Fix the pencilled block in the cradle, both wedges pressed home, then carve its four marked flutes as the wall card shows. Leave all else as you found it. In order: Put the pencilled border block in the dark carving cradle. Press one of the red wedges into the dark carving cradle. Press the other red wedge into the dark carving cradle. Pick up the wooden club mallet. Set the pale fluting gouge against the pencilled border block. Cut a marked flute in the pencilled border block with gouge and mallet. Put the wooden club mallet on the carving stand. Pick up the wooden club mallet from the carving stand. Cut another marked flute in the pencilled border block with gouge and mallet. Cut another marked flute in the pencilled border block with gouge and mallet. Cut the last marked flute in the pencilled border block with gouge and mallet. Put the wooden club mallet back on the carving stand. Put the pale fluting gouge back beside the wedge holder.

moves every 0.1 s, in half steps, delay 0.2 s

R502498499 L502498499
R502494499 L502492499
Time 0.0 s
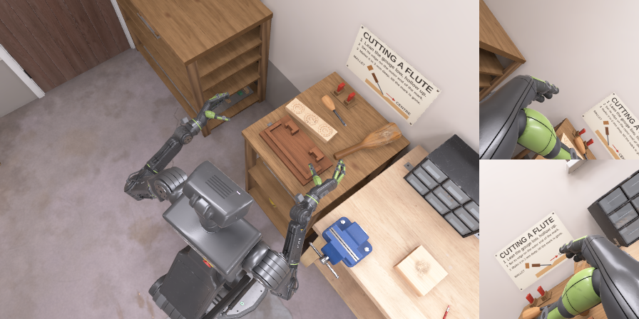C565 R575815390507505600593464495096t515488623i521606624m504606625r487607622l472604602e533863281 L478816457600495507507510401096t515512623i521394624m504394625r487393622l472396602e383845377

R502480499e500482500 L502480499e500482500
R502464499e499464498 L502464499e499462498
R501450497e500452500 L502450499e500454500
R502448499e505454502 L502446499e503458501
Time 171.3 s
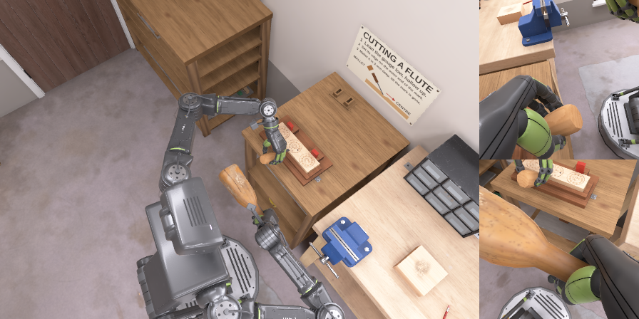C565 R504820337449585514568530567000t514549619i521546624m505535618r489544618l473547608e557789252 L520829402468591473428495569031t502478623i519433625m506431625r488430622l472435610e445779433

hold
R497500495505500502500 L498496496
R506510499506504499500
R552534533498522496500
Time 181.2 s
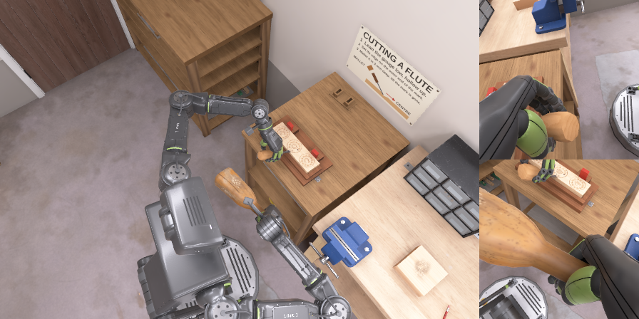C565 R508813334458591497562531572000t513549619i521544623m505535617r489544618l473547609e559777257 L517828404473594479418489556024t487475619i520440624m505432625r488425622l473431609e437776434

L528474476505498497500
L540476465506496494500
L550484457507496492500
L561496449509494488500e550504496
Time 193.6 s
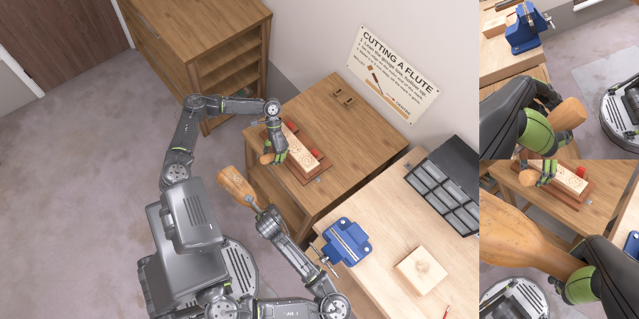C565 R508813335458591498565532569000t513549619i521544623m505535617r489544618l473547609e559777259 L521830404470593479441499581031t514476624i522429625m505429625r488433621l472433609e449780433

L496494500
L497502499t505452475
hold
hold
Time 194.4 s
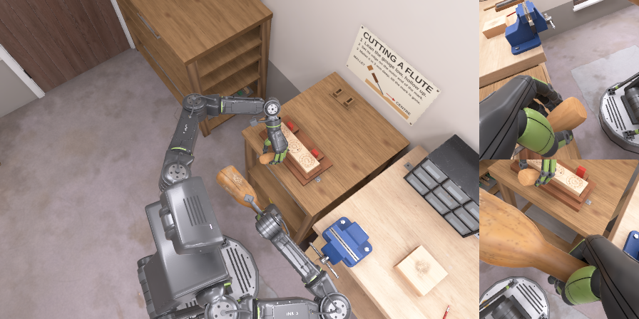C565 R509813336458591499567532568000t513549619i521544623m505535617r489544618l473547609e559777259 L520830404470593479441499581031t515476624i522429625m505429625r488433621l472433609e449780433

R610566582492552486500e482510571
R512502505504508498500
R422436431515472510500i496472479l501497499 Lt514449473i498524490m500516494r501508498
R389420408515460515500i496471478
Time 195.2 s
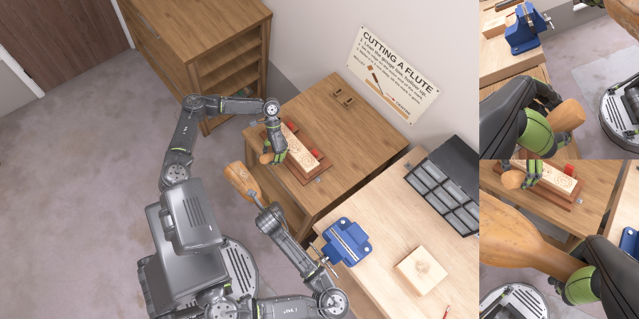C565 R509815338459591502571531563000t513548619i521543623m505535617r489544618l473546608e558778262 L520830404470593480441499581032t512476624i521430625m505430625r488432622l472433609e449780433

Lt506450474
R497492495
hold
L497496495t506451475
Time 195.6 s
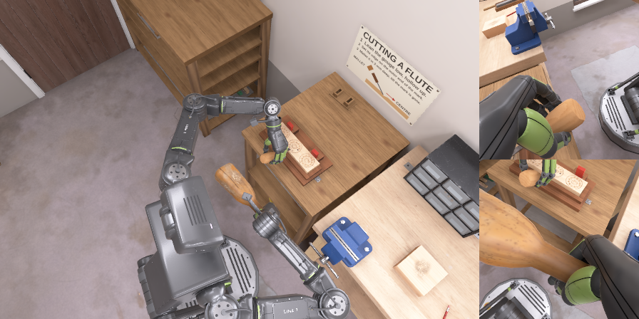C565 R506813337457590500567532567000t513548619i521543622m505535617r489544618l473546608e559778261 L521830404470593479441499581031t511476623i520430625m504430625r488432622l472433609e449780433

L494496494
L493498490
L493498490
Lt507451475
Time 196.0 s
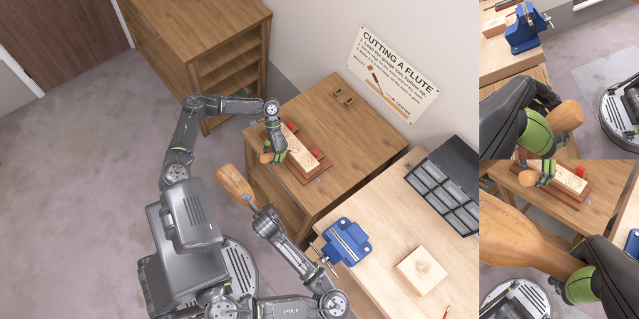C565 R506812336457590500567532567000t513548619i521543622m505535617r489544618l473546608e559778261 L520830404470593479441499581031t509476623i520430625m504429625r488431622l472433609e449780433

hold
hold
L497492504t507452476
L493488508
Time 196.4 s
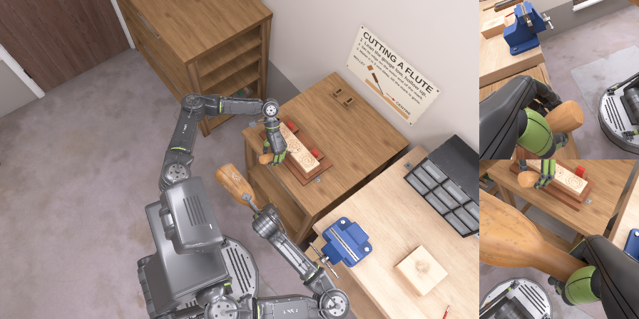C565 R506812336457590500567532567000t513548619i521543622m505535617r489544618l473546608e559778261 L519830403470593479441499581031t507476623i520430625m504429625r488430622l472433609e448780433

L493494508
L493502504
hold
Lt513452477i501525490
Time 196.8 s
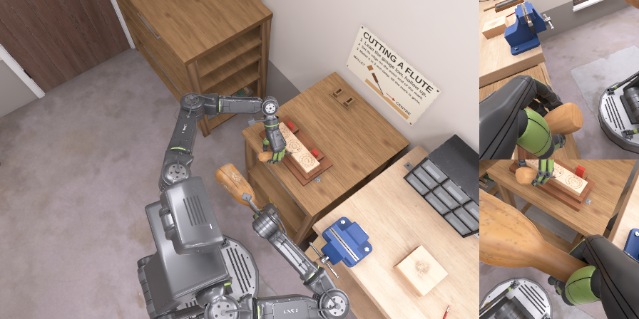C565 R506812336457590500567532567000t513548619i521543622m505535617r489544618l473546608e559778261 L518830405470593479441499581030t502476622i520432624m505429625r488428622l472433609e447779433

hold
hold
L503490494t514452477i497522492r500510497
L509484491502498499500
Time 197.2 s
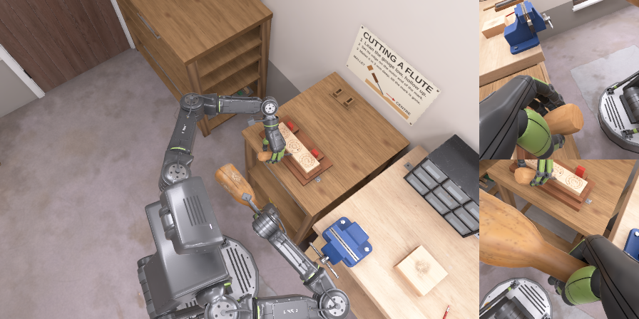C565 R506812336457590500567532567000t513548619i521543622m505535617r489544618l473546608e559778261 L518830405470593479441499581030t501476622i524433624m505429625r488428622l472433609e447780433

L520476482504496495500
L533472473506494494500t516452477i497523491m499518493
L550478457510492493500
L564490445512490489500e546498493
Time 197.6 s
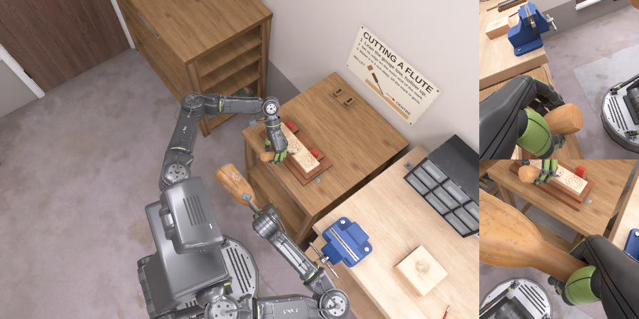C565 R506813336457590500567532567000t513548619i521543622m505535617r489544618l473546608e559778261 L521827403472594480439498579030t501475622i523433624m505429625r488427622l472433609e448779433

L575502437513488486500e552498490
L580510434513486486500
L581514431514486488500
L581516431516486487500
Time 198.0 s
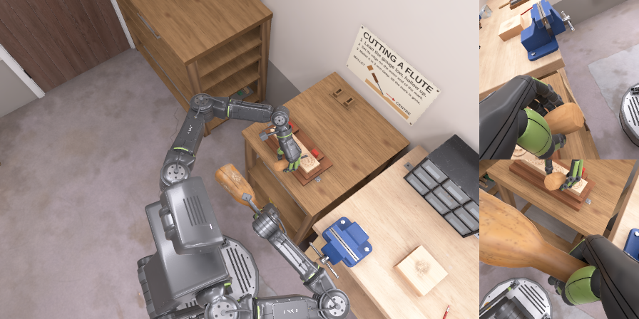C565 R506813336457590500567532567000t513548619i521543622m505535617r489544618l473546608e559778261 L536826392480597487433496574031t503476623i522432625m504429625r487429622l472433609e457779432

L580520434515486485500t515451476i499525490r500508498
L575526441513486486500
L562534455510490490500e555510471
L547542470507492492500e545510474
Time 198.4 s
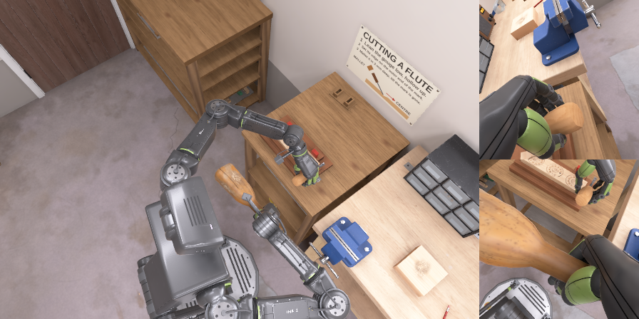C565 R506813336457590500567532567000t513548619i521543622m505535617r489544618l473546608e559778261 L554831378490599495425496566031t504476623i523432625m504429625r487429622l472433609e471780426

L538548482506494494500e532520476
L530552488504496495500e528526476
L527548490504496495500
L523540492504496495500
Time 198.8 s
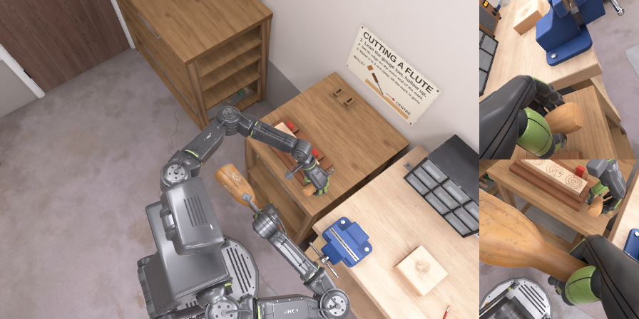C565 R506813336457590500567532567000t513548619i521543622m505535617r489544618l473546608e559777262 L565841373495600500422496562031t504476623i523432625m504429625r487429622l472433609e481783421

L516530491
L509518495
L503506496
hold
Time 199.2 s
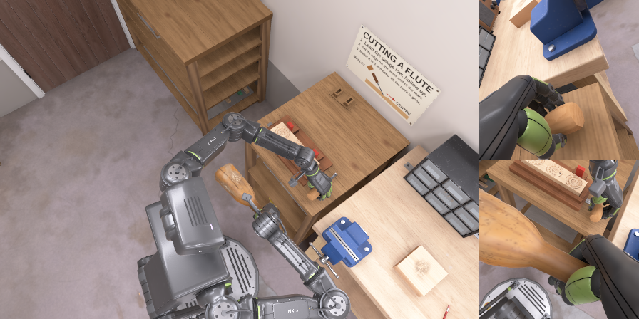C565 R506812336457590500567532567000t513548619i521543622m505535617r489544618l473546608e559777262 L569849371497600502421496561031t504476623i523432625m504429625r487429622l472433609e485788417

L499496498502500499500
hold
hold
L498502496
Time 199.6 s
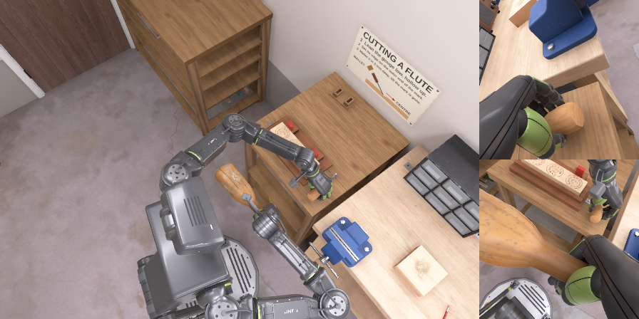C565 R506812336457590500567532567000t513548619i521543622m505535617r489544618l473546608e559778262 L570850371497600502421496561031t504476623i523432625m504429625r487429622l472433609e485788416

L498508496
L497514499
L497514499
L498512496
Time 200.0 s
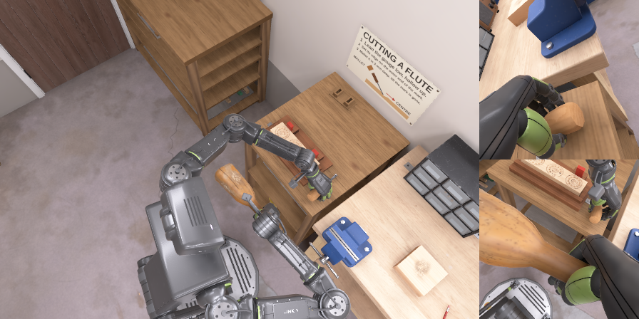C565 R506813336457590500567532567000t513548619i521543622m505535617r489544618l473546608e559778262 L570852371497600502420496560031t504476623i523432625m504429625r487429622l472433609e485789416

L498506496
hold
Lt511461485i497519493m501514495r500506499
Lt504486497i499507498m500505498r500502500
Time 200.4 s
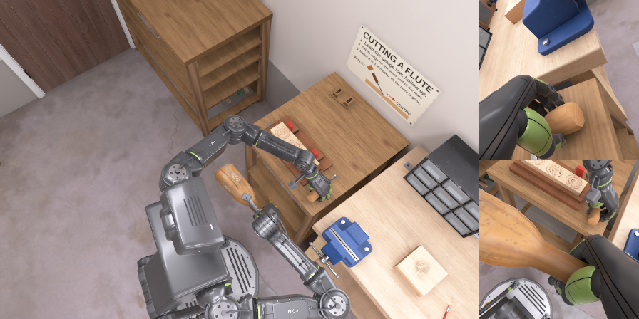C565 R506813336457590500567532567000t513548619i521543622m505535617r489544618l473546608e559778262 L570854371497600502421496561031t504476623i523432625m504429625r487429622l472433609e485791415

L499496498t500501500i501499500m500499500r500499500l500499500
Lt499503500i501497500m499497500r500496500l500496500
Lt499504499i501496500m500495500r500494500l500494500
Lt505516500i499483501m500483500r500485500l500482500
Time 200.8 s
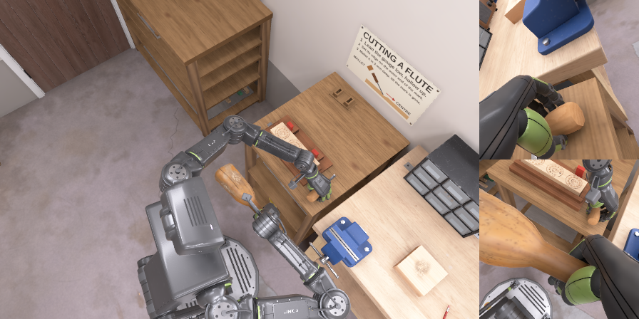C565 R506812336457590500567532567000t513548619i521543622m505535617r489544618l473546608e559778262 L570854372497600502420496561035t505479623i524430625m504428625r487428622l472432609e485791415

Lt508517501i498483501m500485500r500486500l501484500
Lt508511501i498489500m500492500r501492500
Lt505502501
Li499500500l500498500
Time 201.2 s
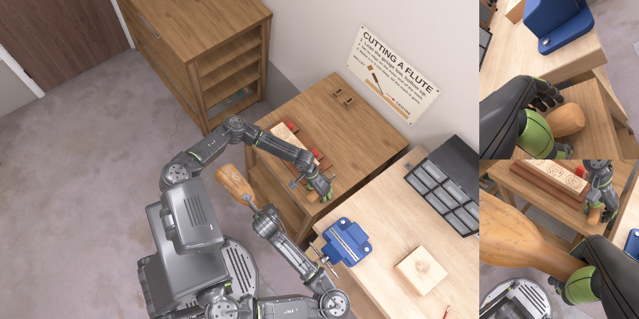C565 R506812336457590500567532567000t513548619i521543622m505535617r489544618l473546608e559778262 L570854371497600502420496561066t511494624i522414626m504412625r487413622l472414609e485790415

hold
Lt501499500l500498500
L499496498501502497500
L499494498501504497500
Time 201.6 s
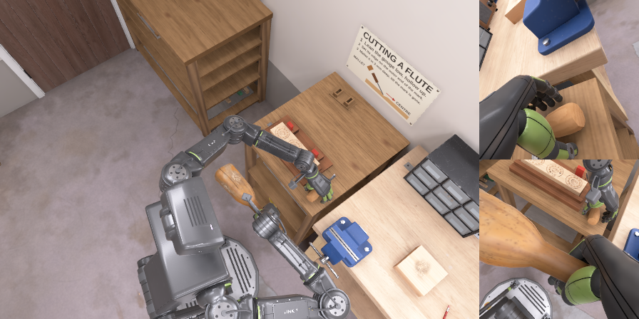C565 R506812336457590500567532567000t513548619i521543622m505535617r489544618l473546608e559778262 L570854371497600502421496561067t514494624i521413626m504412626r488412622l473411609e485790415

L500492500501506497500
L501484502503508496500
L501474502504510495500
L501464502505514493500
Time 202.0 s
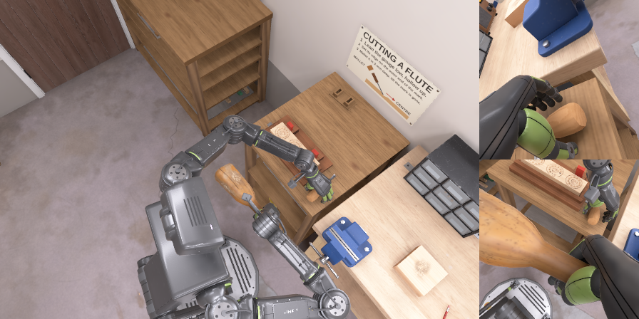C565 R506812336457590500567532567000t513548619i521543622m505535617r489544618l473546608e559778262 L570853372499600503423497563066t515494624i521413626m504412626r488413622l473412609e485790415

L501456502505516493500
L502454504505514493500
L504454503505514493500
L500466500503510494500
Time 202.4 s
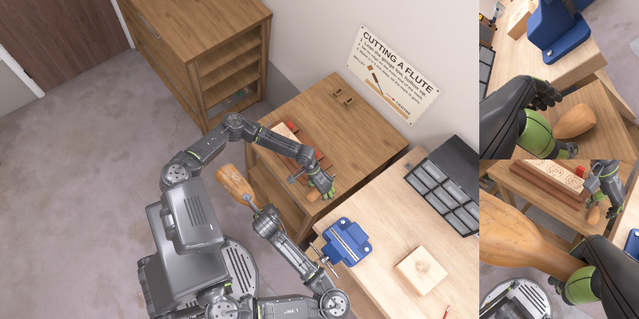C565 R506812336457590500567532567000t513548619i521543622m505535617r489544618l473546608e559778262 L571846373505600506429499571066t515494624i521413626m504412626r488413622l473412609e485788416

L500476500503506496500
L500486500
L499494498500502500500
L498498496
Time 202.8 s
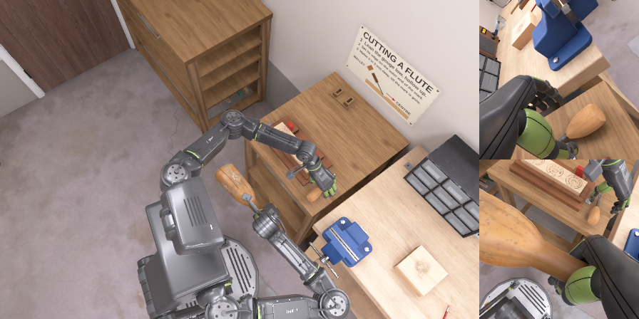C565 R506812336457590500567532567000t513548619i521543622m505535617r489544618l473546608e559778262 L572840374509599508434500575066t515494624i521413626m504412626r488413622l473412609e484785418

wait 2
Lt500502500i500497500m500499500r500501499
Lt500508500i501491500m501494500r500517495l500506501
Lt500514500i502488500m501488500r501540478l504532497
Lt501515499i502486499m502485500r502541459l507548475
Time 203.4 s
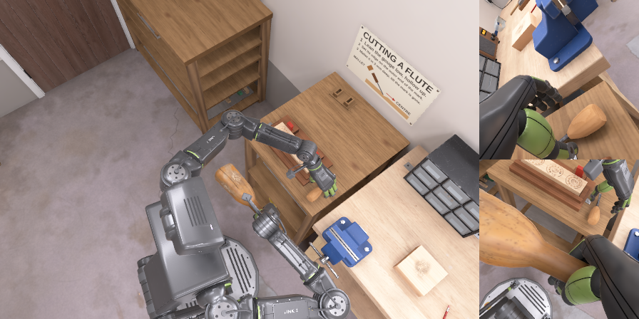C565 R506812336457590500567532567000t513548619i521543622m505535617r489544618l473546608e559778262 L572839374509599508434500576067t515494624i521412626m504412626r488413622l473412609e484785418

Lt501510498i502491498m502488499r502526456l505537451
Lr501508472l501513458
Rt508530481i497470477m499500500 Lm500497500l500500480
Rt508529481i497470478m498500501 Li500499500l500498494
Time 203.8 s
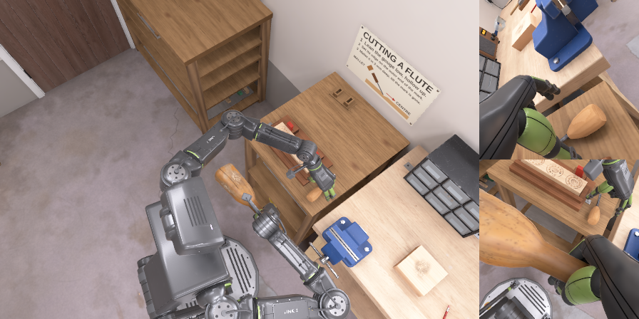C565 R506812336457590500567532567000t513548619i521543622m505535617r489544618l473546608e559778262 L572839374509599508434500576096t515510624i523396625m506396626r490459580l480463583e484785417

Rt507529481i498471479 Lr500500498l500499497
Lr500500498
Rt508531481i497470478 Ll500500499
Rm500501501 Lr500500498
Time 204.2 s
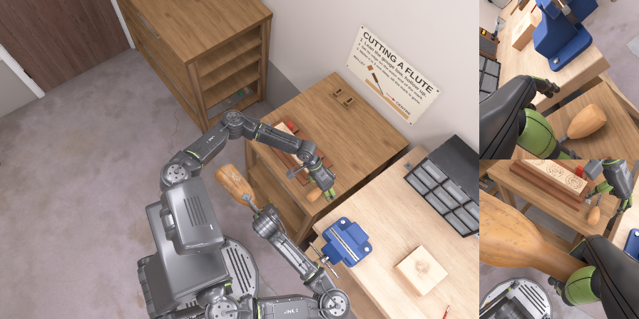C565 R506812336457590500567532567000t513547619i520543622m504534617r489544618l473546608e559778262 L572839374509599508434500576096t515512623i524394624m506393625r490461569l479461561e484785417

Rm501501501
Lr500499499
Rt509531481
hold
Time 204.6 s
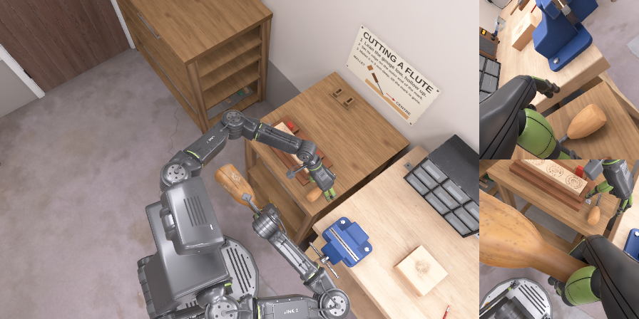C565 R506812336457590500567532567000t513547619i520543622m504534617r489544618l473546608e559778262 L572839374509599508434500576096t515512623i524394624m506393625r490461567l478461560e484785417

Rt509531482i496469477m501501500
hold
hold
hold
hold
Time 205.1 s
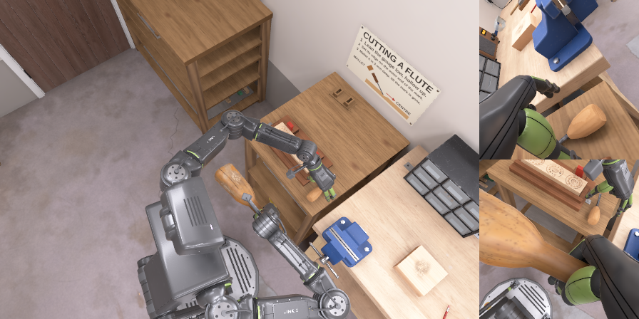C565 R506812336457590500567532567000t513549619i521543623m506535617r489544618l473546608e559778262 L572839374509599508434500576096t515512623i524394624m506393625r490460566l478461560e484785417

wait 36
Lt500494501i500505501m500504500
Lt500482502i500516502m500512500
Li500515501m500512500
Lt500487500i500511500m500511500
Lt500496500i500509500m500512500
Lt499494500i500503500m500511500
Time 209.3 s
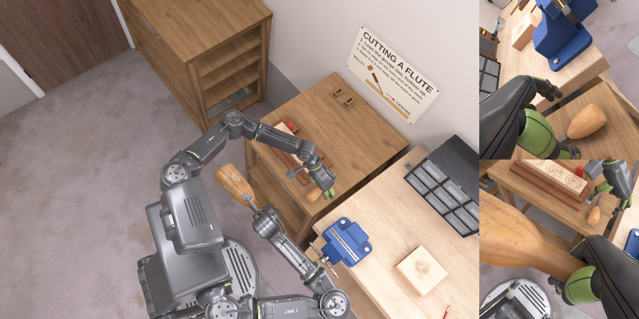C565 R506812336457590500567532567000t513549619i521543623m506535617r489544618l473546608e559778262 L572839374509599508434500576076t515497625i524408626m506404625r490460566l478461560e484785417

Li500504500m500505500
Lt500497500i500500499
Lt501482498i499509499m500508498r500500498l501500498
Lt500497500i500502500m500503500r500500499l501500500
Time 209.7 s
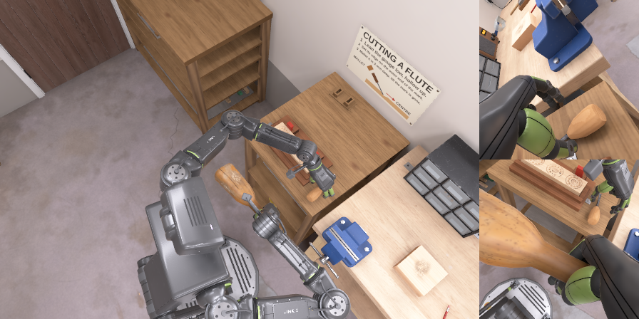C565 R506812336457590500567532567000t513549619i521543623m506535617r489544618l473546608e559778262 L572839374509599508434500576059t515490625i524415626m506416626r490460566l478461560e484785417

Lt500504500m500499500
L499502498i500497500r500500501l500500501
L499506498502502499500m500498500
L499516498499504498500e504506495
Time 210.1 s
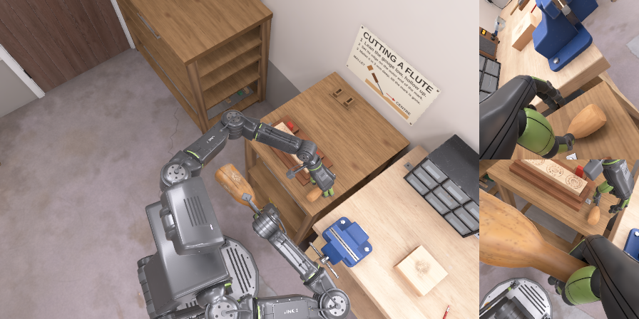C565 R506812336457590500567532567000t513549619i521543623m506535617r489544618l473546608e559778262 L572839374509599508434500576050t515484624i524419625m506419625r490460566l479461559e484785417

L499526498499506498500
L500532500499508498500
L500536500500508500500
L500532500500506500500
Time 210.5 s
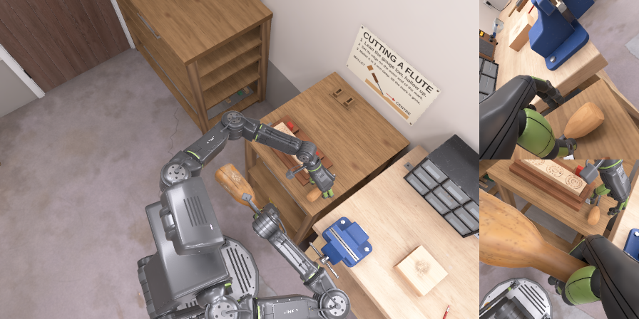C565 R506812336457590500567532567000t513549619i521543623m506535617r489544618l473546608e559777262 L572843374510599507436500577056t515488624i523418625m506417625r490460566l479461560e485787417

L499528498
L499522498
L499520498
L498516496
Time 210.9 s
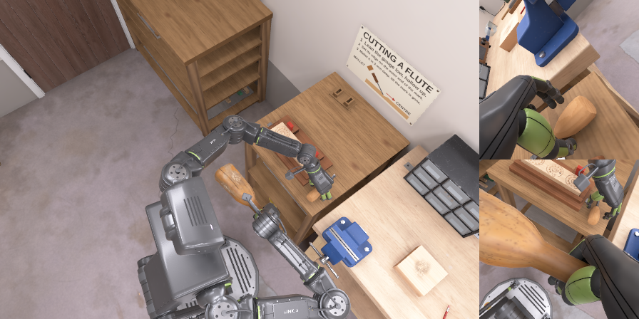C565 R506813336457590500567532567000t513549619i521543623m506535617r489544618l473546608e559777262 L572851374510599506440501580056t515488624i523418625m506417625r490460566l479461560e485791415

L498508496
L499502498
hold
hold
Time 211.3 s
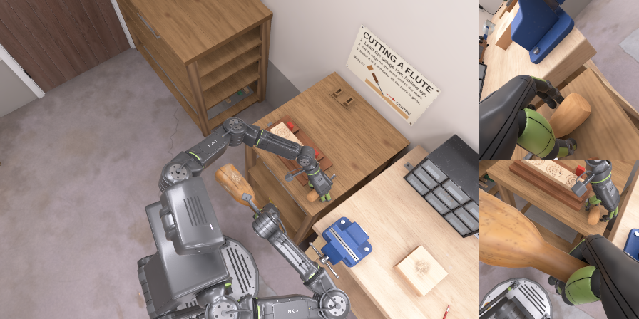C565 R506812336457590500567532567000t513549619i521543623m506535617r489544618l473546608e559777262 L573854374510599506440501580056t515488624i523418625m506417625r490460566l479461560e485793414

hold
L497496499t500494500i500505500m500505500
hold
Li500505500m500505500
L497498499t500496500i500505500m500505500
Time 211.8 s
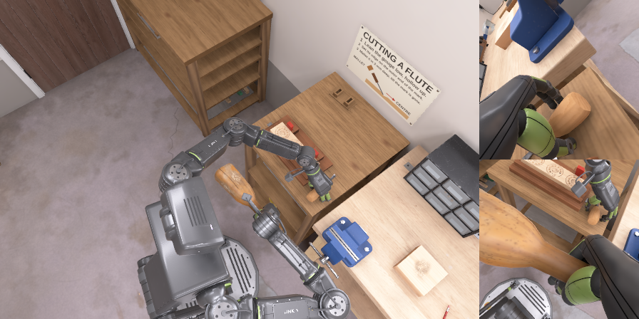C565 R506812336457590500567532567000t513549619i521543623m506535617r489544618l473546608e559777262 L573855374510599507440501580050t515486625i523421625m506420625r490460566l479461560e485793414

Lt500496500m500505500
Lt500496500i500505500m500505500
Lt500496500i500504500m500505500
Lt500496500i500504500m500505500
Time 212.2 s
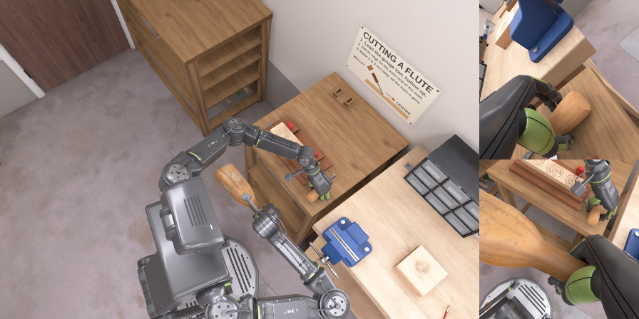C565 R506812336457590500567532567000t513549619i521543623m506535617r489544618l473546608e559777262 L572855374510599506440501580039t515480625i523426625m506426625r490460566l479461560e485793414

Lt500501500i500499500m500505500
Lt500501500m500505500
Lt500497500i500501500m501500500
Lt502480495i499509498m500506497r500499498l500500498
